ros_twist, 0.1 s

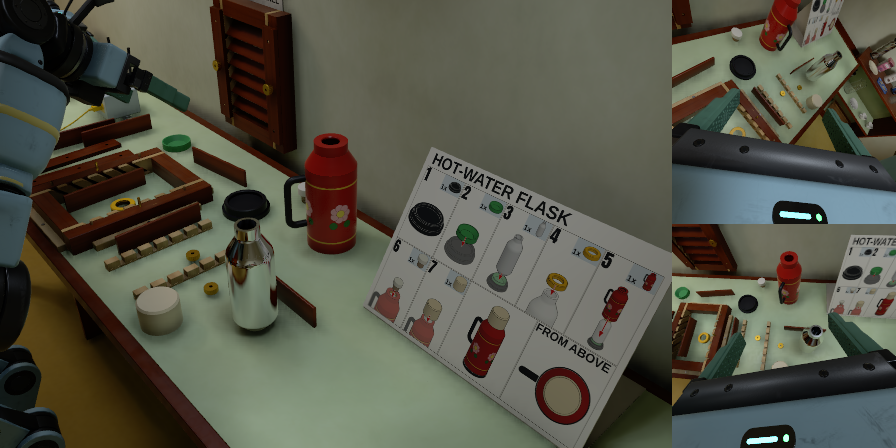R 374 -353 405, 74 19 -65, 35 -93 13, 110. L 403 64 334, 40 -71 -58, -68 -66 33, 110. Base. Camera 121 -1189 740, 47 70 -54, 83 -56 0

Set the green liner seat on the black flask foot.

right_twist: {linear: {x: 0.000, y: 0.000, z: 0.000}, angular: {x: 0.00, y: 0.00, z: 0.00}}
right_gripper: {position: 0.110}
left_twist: {linear: {x: 0.133, y: 0.147, z: -0.165}, angular: {x: 0.25, y: 0.04, z: 0.46}}
left_gripper: {position: 0.110}
cmd_vel: {linear: {x: 0.000, y: 0.000}, angular: {z: 0.00}}
